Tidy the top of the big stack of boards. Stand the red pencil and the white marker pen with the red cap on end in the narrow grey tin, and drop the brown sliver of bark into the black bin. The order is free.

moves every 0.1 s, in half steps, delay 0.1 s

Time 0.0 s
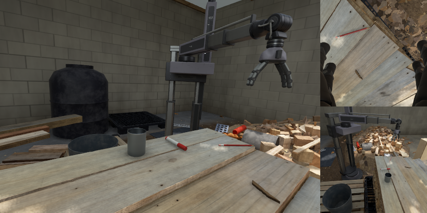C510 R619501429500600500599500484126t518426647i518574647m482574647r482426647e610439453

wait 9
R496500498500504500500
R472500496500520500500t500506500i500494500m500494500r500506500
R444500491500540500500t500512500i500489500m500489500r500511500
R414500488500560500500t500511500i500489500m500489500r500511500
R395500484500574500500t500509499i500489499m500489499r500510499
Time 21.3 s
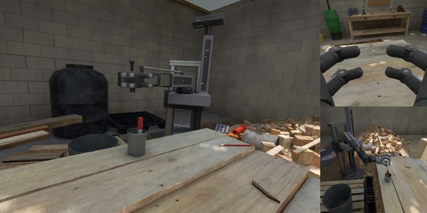C510 R484502399545499411411502455034t518475631i518525631m482525630r482475631e470503475

hold
R504502499t500501500
R526512499504496504500t500506500i500495500m500495500r500505500
R555522499506490510500
R587534498510484515500t500504500i500495500
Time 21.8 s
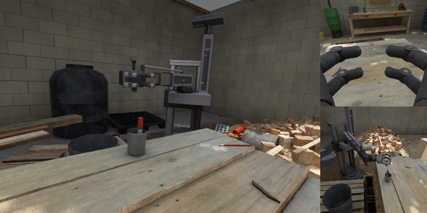C510 R490505398548503412412501452027t518479631i518522631m482522630r482478631e473503474

R606542499513480518500t500500499i500497499m500498499r500503499
R613546504514478519500t500499500i500499500m500499500r500501500
R611546508514478519500i500498499m500498499r500502499
R614550511514476522500t500501499i500495498m500495498r500505498
R610550512514476522500t500501500i500499500m500499500r500501500
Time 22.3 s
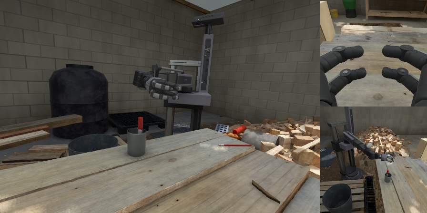C510 R519517400561523425424493436023t518480630i518518630m482518630r482482630e492503469

R608554516516476524500i500501501m500501501r500499501
R608558519517476525500
R606558520517476525500r500498501
R609556526517474525500
R606558529517474528500
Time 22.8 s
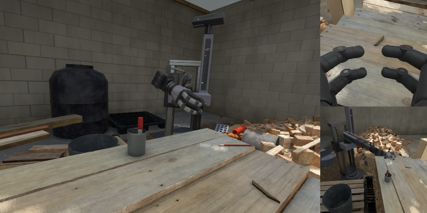C510 R548532406568547444442488420023t518480630i518519630m482519630r482481631e513503464

R602560530517474531500
R597558531517474531500
R598558536518472532500
R590558538518472535500
R582556535516474536500
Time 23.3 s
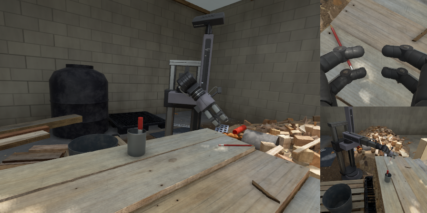C510 R574548415561573469467488406023t518480630i518519630m482519630r482481631e539503459

R577552533515474538500
R571544528513476536500
R563540529513476536500
R557534525512478538500
R556530517509480537500
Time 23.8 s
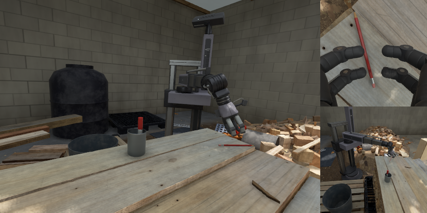C510 R591560424536593490492493401023t518480630i518519630m482519630r482481631e567503455

R554524516509480537500
R549518513508482539500
R548512508506484537500
R532506503504488531500
R518502502503492521500
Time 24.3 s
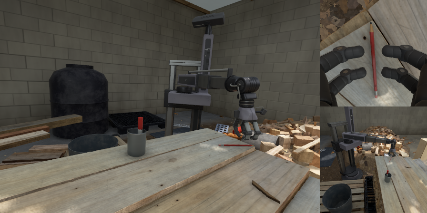C510 R603564427505600499508499400023t518480630i518519630m482519630r482481631e594503452

R510500499501496510500
hold
hold
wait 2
R501500501
R501510501e500510500
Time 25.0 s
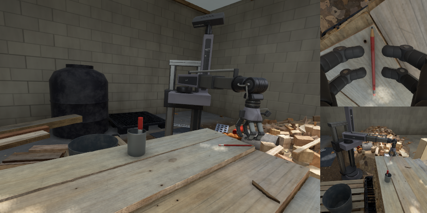C510 R604564427500600500510500400023t518480630i518519630m482519630r482481631e597503451

R500526500e500526500
R500542500e499540499
R500546500e500546500
R500538500e500538500
R500524500e500524500
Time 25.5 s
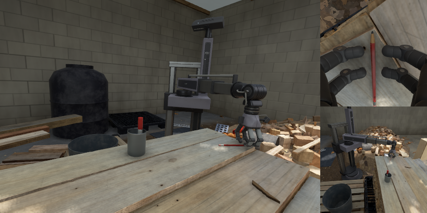C510 R604574427500600500510500400023t518480630i518519630m482519630r482481631e597512451

hold
hold
Rt500500501
Rt500505501i500496501m500496501r500504501
hold
Ri500496501
